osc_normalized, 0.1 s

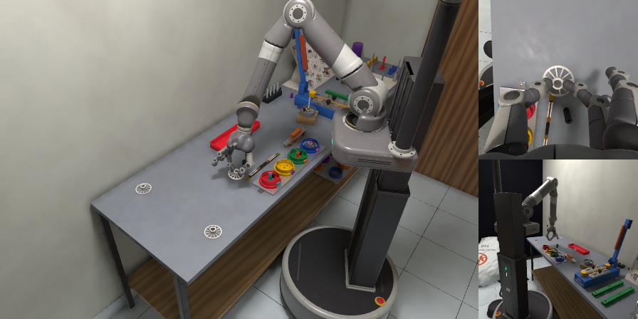R 536 57 901, 13 21 -97, 91 -41 3, 18, tips 0 -23 176, 30 95 176, 0 19 177, -30 102 173. Base. Camera 299 1282 1949, 14 -77 -62, -98 -18 0

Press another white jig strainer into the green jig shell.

[-0.127, -0.120, 0.001, -0.004, 0.000, 0.032, 0.95, 0.000, 0.000, 0.000, 0.000, 0.000, 0.000, 0.000, 0.000, 0.000, 0.000, -0.015, 0.010, 0.000, 0.000, 0.000]
